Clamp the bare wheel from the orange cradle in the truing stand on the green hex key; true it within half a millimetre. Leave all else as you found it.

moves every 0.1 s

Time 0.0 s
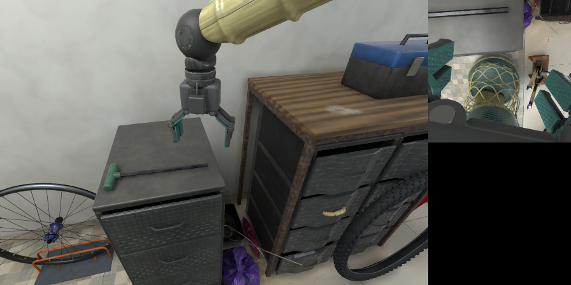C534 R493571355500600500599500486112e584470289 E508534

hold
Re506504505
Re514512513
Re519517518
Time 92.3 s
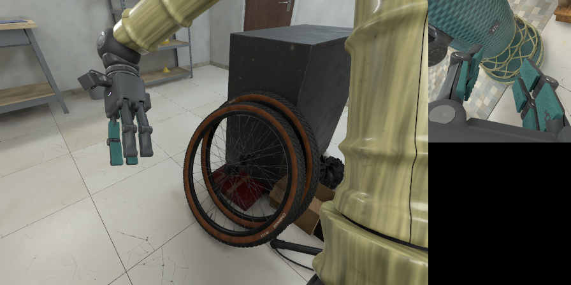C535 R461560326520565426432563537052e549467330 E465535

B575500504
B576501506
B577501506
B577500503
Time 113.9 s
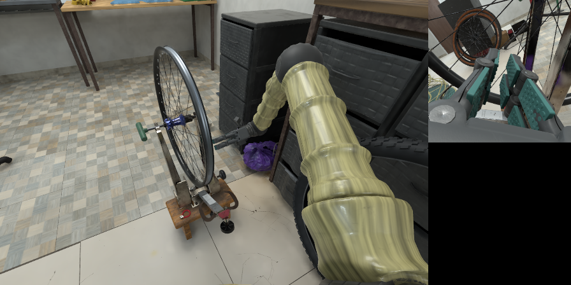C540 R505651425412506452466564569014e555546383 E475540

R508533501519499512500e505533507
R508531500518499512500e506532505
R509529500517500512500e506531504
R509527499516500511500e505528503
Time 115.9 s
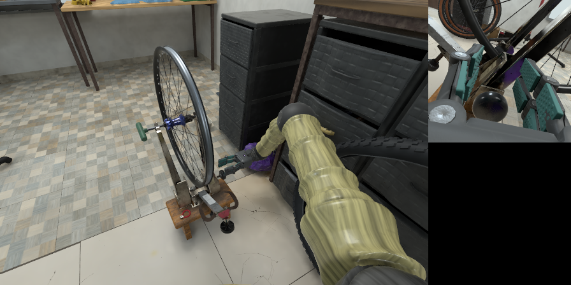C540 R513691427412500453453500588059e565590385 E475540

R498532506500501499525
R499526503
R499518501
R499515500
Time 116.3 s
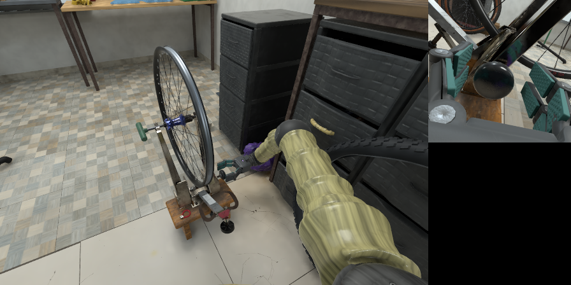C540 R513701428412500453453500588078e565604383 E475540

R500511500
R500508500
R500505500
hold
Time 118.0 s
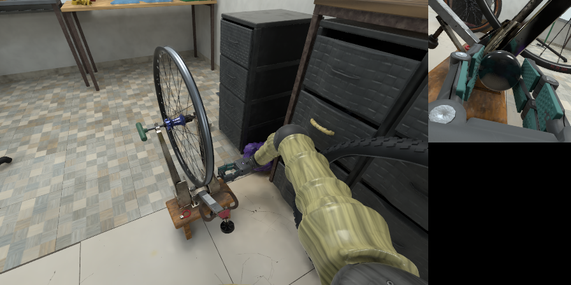C540 R513704427412500453453501588052e565608382 E475540

R499499501462500480500
R499499501455500476500e489499502
R499499501454500475500
R498499502453500475500
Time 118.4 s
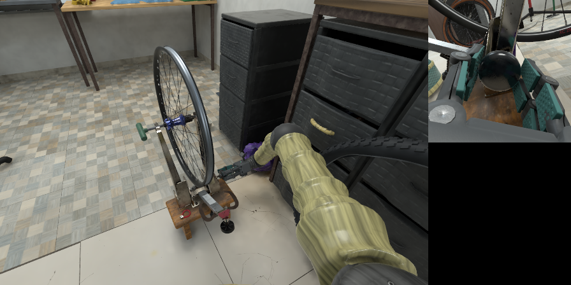C540 R513704427412501453465564568052e562607382 E475540

R498500502453500475500
R499500502454500476500e487502500
R499500501454500476500
R499500501453500475500
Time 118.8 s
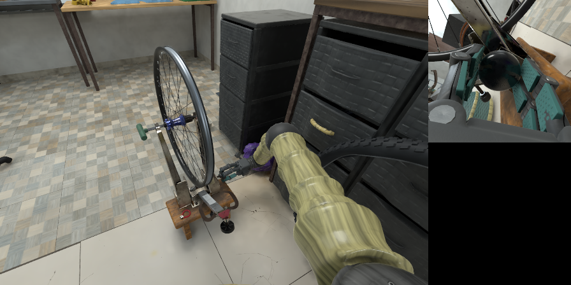C540 R513704427412501453496599510052e558607383 E475540

R498500501453500475500
R498500501452500476500
R498500501453501476500e490503500
R499500501453501476500
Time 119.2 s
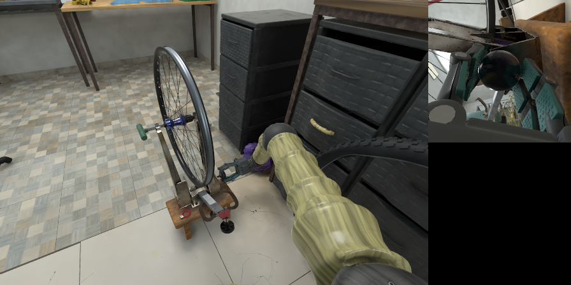C540 R513704428412501452531578445052e554608383 E475540

R498500501453501475500
R498500501453501475500
R498500501453501476500e492503499
R499500501459501479500
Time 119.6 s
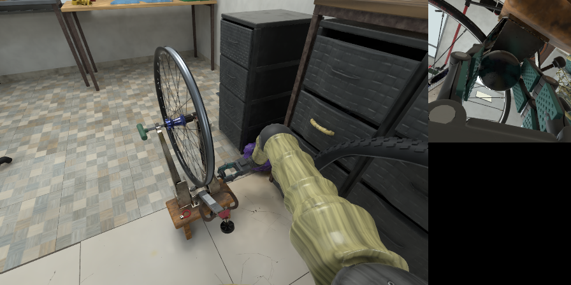C540 R513704428412500452548512413052e551609383 E475540

R498500501476501487500
hold
R499500501498501499500
hold
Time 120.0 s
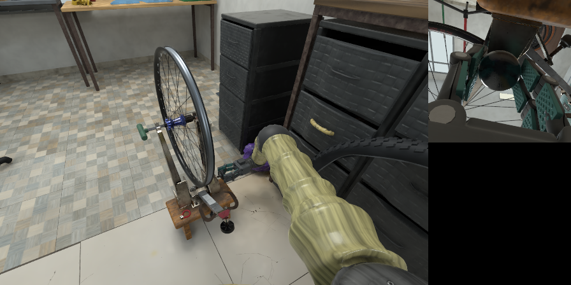C540 R513704428412500452548488413052e551609383 E475540

hold
hold
R496500499500501500514
R495500498504501501500e505494502
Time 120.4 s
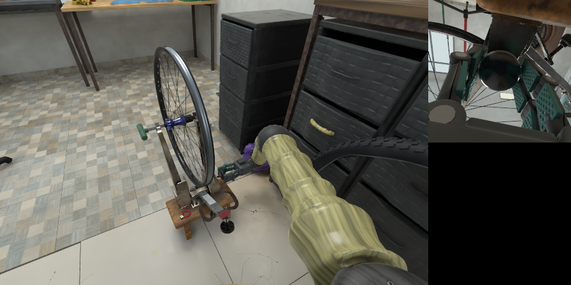C540 R513704428412500452548487413054e551609383 E475540

R495500498520501510500e523495501
R500499500537501520500e536499498
R501500501546501525500
R501499501548501525500
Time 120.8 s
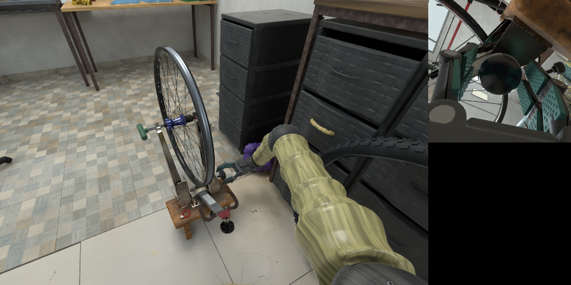C540 R512705427412499453543538418066e561609382 E475540

R500499500547501525500
R501499500547500525500
R500500500547500525500
R500499500548500526500
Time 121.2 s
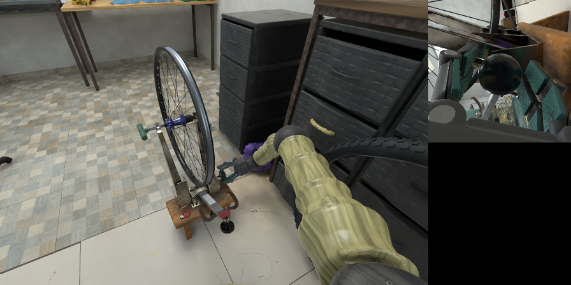C540 R511704427412499452517593467066e566609381 E475540

R501500500547501526500e507503498
R500500500547501525500
R500499500547500525500
R501499500548500526500
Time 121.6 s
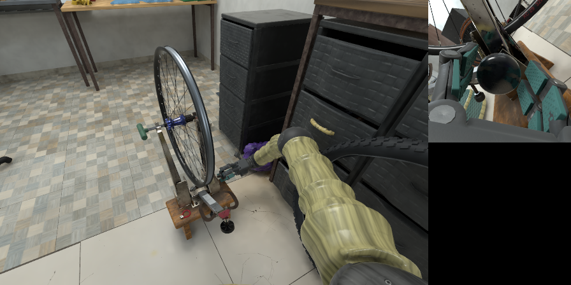C540 R512704427412499452479591535066e569610380 E475540

R500500500547501526500
R500500500547501525500
R500500500548500525500
R501499500544500523500
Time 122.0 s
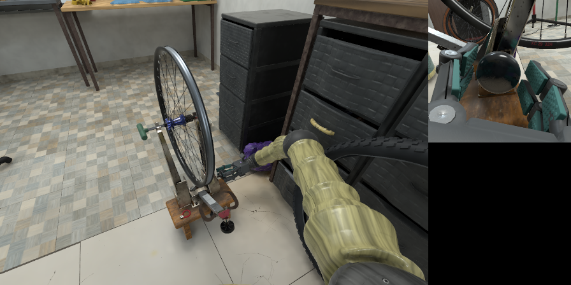C540 R512705427413499451454534582066e574612379 E475540

R500499500527500515500
hold
hold
hold
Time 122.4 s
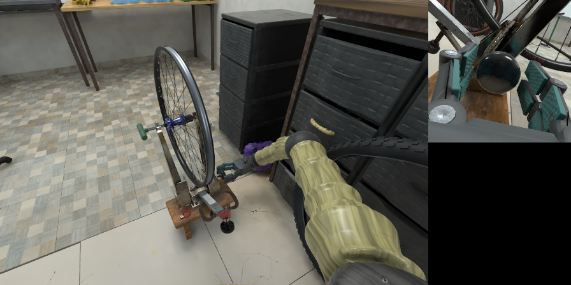C540 R512704427413499451451507587066e575613379 E475540

hold
R500499500500500500460
R500499500501500500460
R500500500501500500460
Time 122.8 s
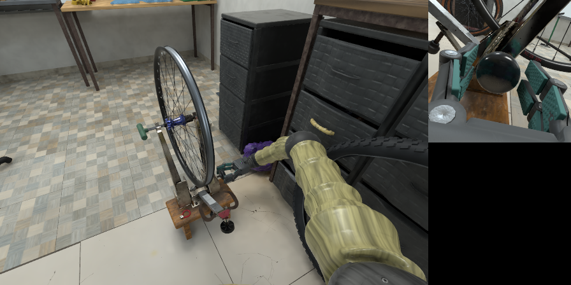C540 R512704427413499451451507587066e575613379 E475540

hold
hold
R500499500500500500460
R499499501500501500490
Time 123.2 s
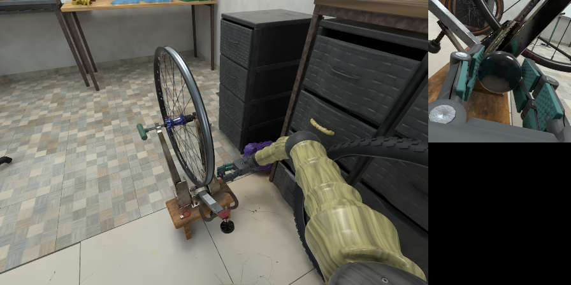C540 R512705427413499451451506587052e575613379 E475540

R499499501500501500490
R499499501500501500490
hold
hold
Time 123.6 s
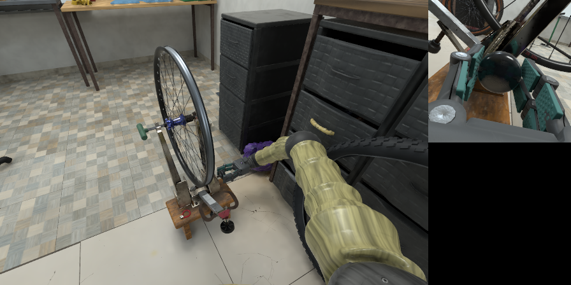C540 R512705427413499451451506587052e575613379 E475540

hold
R499499501480500489500e492496502
R499499501460500478500
R499499501453500473500
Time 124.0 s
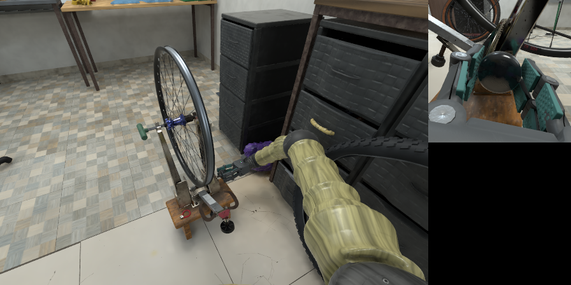C540 R512704427413499451455538581052e573612379 E475540

R498499501453499472500
R499499501452499472500
R499499501452500473500
R498499501453500473500
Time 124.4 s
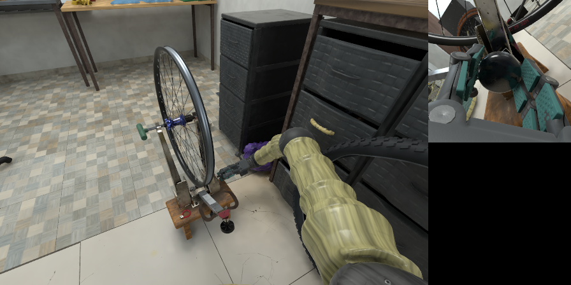C540 R512704427413499451482593532052e569610380 E475540

R498500501453499473500e485497502
R498500501454499473500
R498500501454499473500
R498500500455499473500
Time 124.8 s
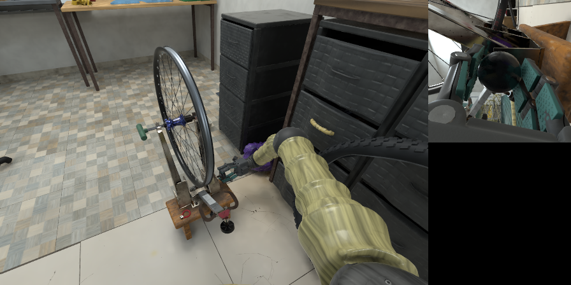C540 R512704427413498451518592465052e564611381 E475540

R498500500455499472500
R498500500454498472500
R498500500454498472500e486498503
R498500500455497473500
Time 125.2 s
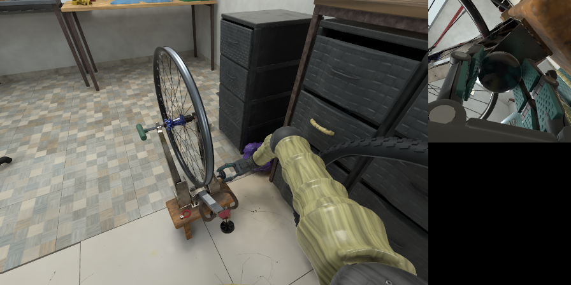C540 R512704427412498452544537418052e561610382 E475540

R498500500455497473500
R498500500464497478500
R498500500482497488500
hold
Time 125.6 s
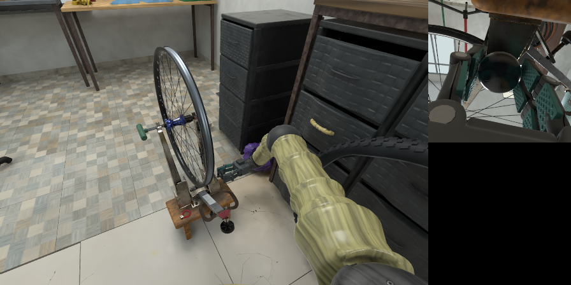C540 R512704427412499452548482414052e559609382 E475540

hold
hold
R499500500500498500514
hold
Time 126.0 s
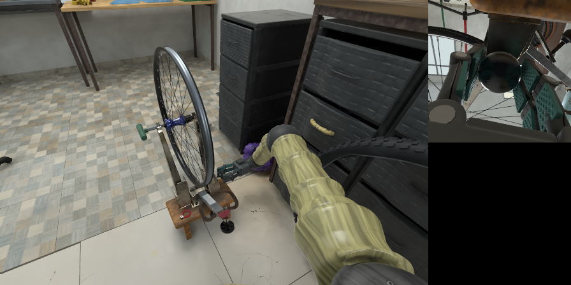C540 R512704427413499452548481414055e559609382 E475540

hold
hold
hold
R500500500514500508500e511501498
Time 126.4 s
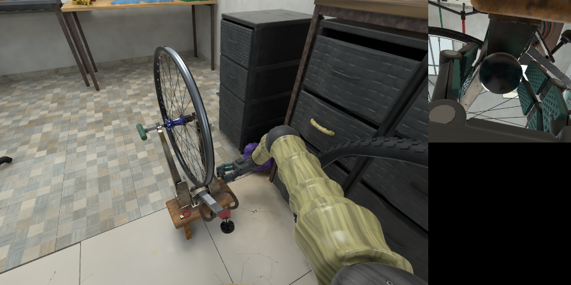C540 R512705427413499450549481415066e558610382 E475540

R500500500533500518500e532503495
R501499500545501524500
R501498501547501526500
R499498501546500525500
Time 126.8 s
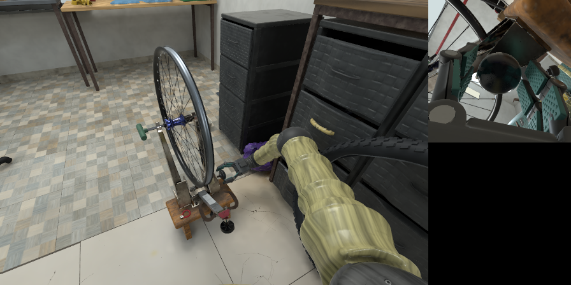C540 R512704427413500450544546423066e568610381 E475540

R500500500546501525500
R500499500547501525500
R500499500547501526500
R501499500548501526500
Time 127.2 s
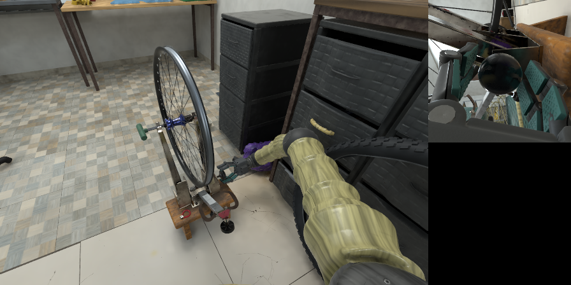C540 R512704427413501451515595474066e574611380 E475540

R500501500548501526500
R500499500549501526500
R501500500549501526500
R501500500548500526500
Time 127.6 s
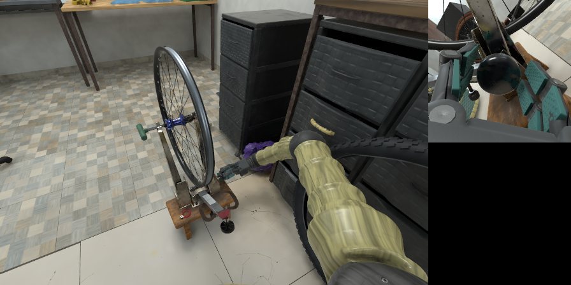C540 R511704427412501453477587544066e579612378 E475540

R501500500548500526500
R501499500548501527500
R502500500548501527500
R503501500538501520500
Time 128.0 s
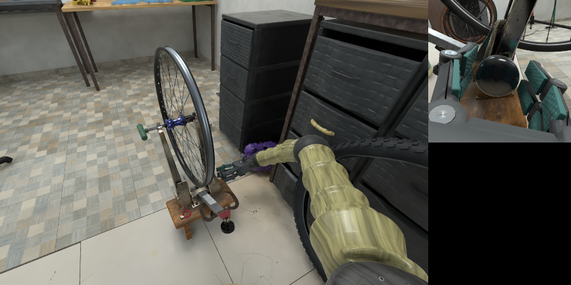C540 R511704428412499453457540581066e582615376 E475540

R500501500500500500500
hold
hold
hold
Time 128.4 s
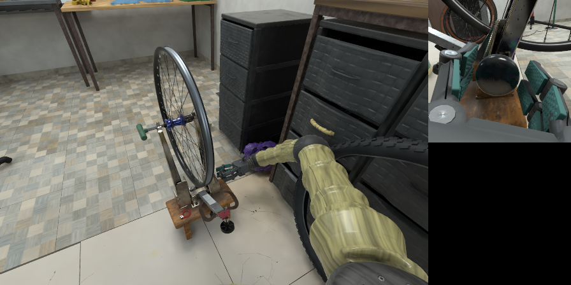C540 R511704427412499453456540581066e582615376 E475540

hold
R501500500500500500460
R500500500500500500460
R500500500499500499460
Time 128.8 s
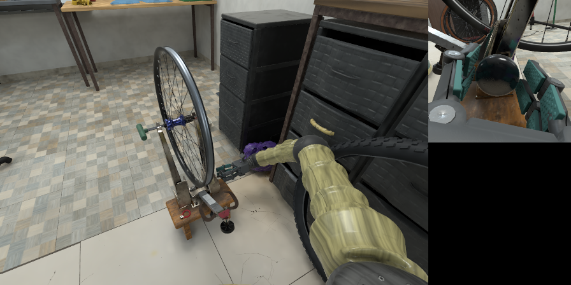C540 R511704427412499452456539581054e582615376 E475540

R500500501499500499460
R500500501500501499490
R499500501500501500490
R499500501500501500490
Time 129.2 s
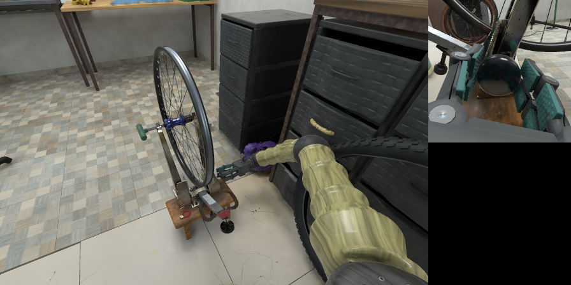C540 R511704427412499452456539581052e582615376 E475540

hold
R499500501
hold
hold
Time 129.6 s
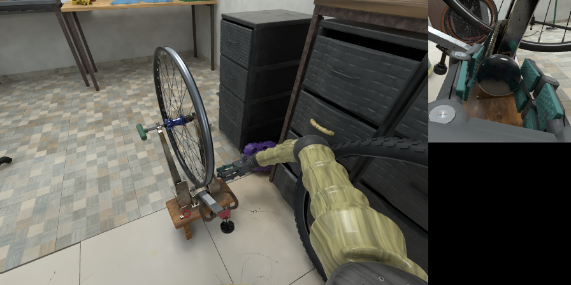C540 R511704427412499452456539581052e582615376 E475540

hold
R499500501
hold
hold
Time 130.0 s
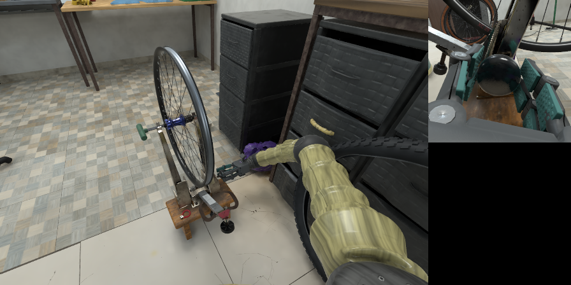C540 R511704427412499453456539581052e582615376 E475540

R499500501479500489500
R499500501459499478500
R499500501452499474500
R499500500451499474500
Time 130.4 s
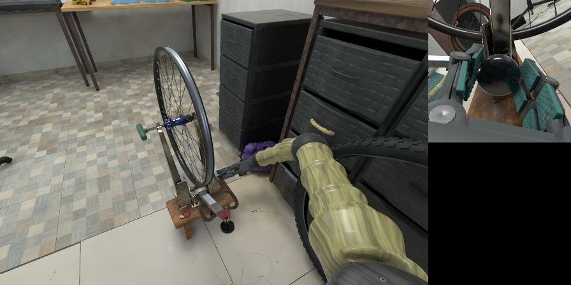C540 R511704427412499453471580553052e580614377 E475540

R499499500451499474500
R499499500451498474500
R499498500451498474500
R499498499451499475500
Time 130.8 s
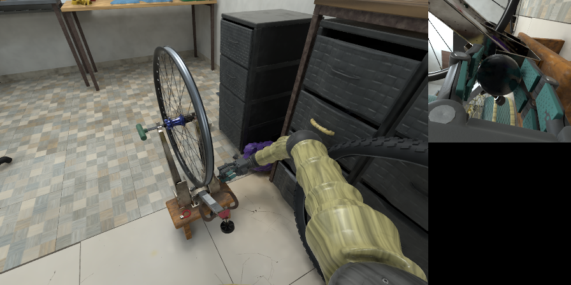C540 R511705427412500452504600493052e575612379 E475540

R499497499451499475500
R499497500451499475500
R499496500451499475500
R499496500451500475500
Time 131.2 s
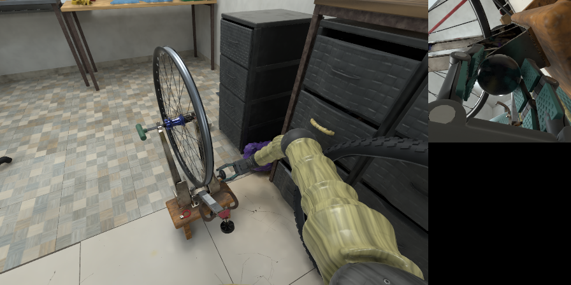C540 R511705427412499452540554426052e571611380 E475540

R499495500452499475500e487495503
R498495501452499475500
R498495501452499475500
R498495502456499477500
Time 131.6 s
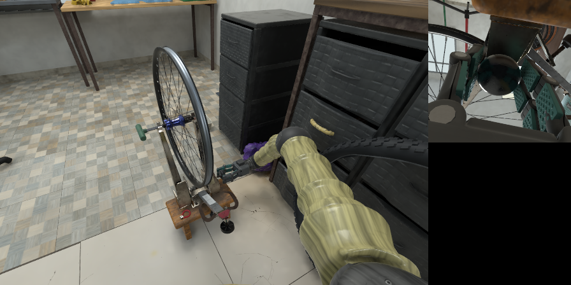C540 R511705426412499453546476414052e567610381 E475540

R498495502471499485500
hold
hold
hold
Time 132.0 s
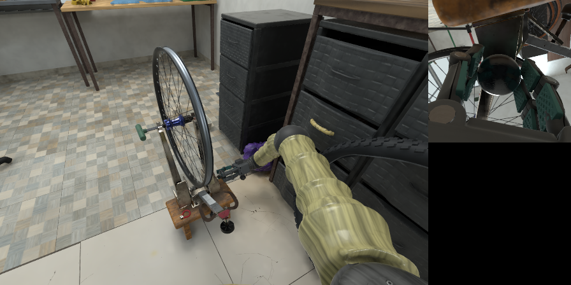C540 R512705426412500453541449424052e565609381 E475540

R497496503500500501513
hold
hold
hold
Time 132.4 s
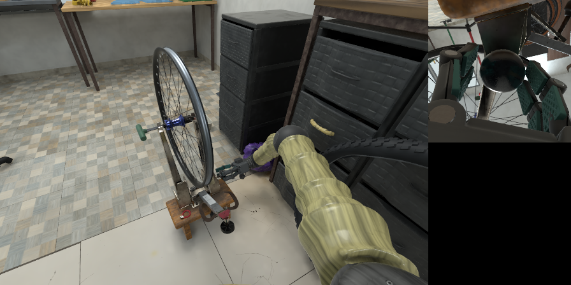C540 R511704428412499453541449424066e565609381 E475540

R502500499508500505500e509502498
R502499499527500515500
R501500500541500522500
R499499500547500525500
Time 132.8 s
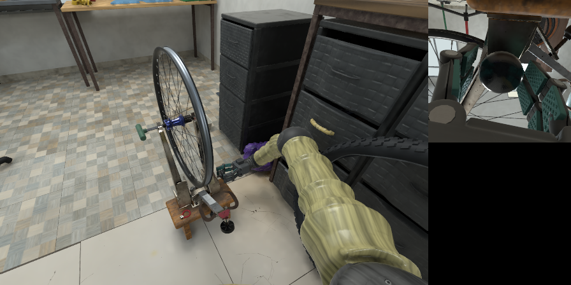C540 R511704427412499452548486413066e569610381 E475540

R500499500548501525500
R501499500549501526500
R500500500549500526500
R500499500549500525500
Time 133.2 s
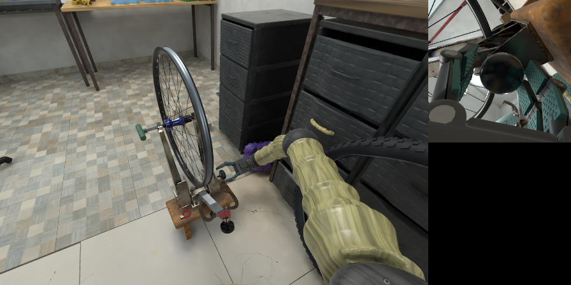C540 R511704427412499452537563431066e573611379 E475540

R499499500549500526500
R500499500549500526500
R500500500548501526500
R500499500548501526500
